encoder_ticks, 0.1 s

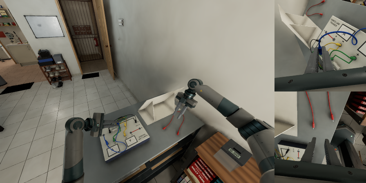R joints 52 49 -44 89 -95 102 95, 597 -353 196, -13 30 -94, -90 -43 -1, 28. L joints 14 3 2 121 48 -98 88, 572 87 193, 40 -69 -60, -75 14 -65, 11. Torso joints 846. Base. Camera 143 -11 767, 81 -8 -59, -10 -99 0
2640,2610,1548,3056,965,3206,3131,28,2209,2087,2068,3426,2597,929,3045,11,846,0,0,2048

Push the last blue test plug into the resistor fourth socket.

2641,2610,1548,3057,966,3207,3132,28,2197,2094,2152,3407,2662,918,3114,0,845,0,0,2048
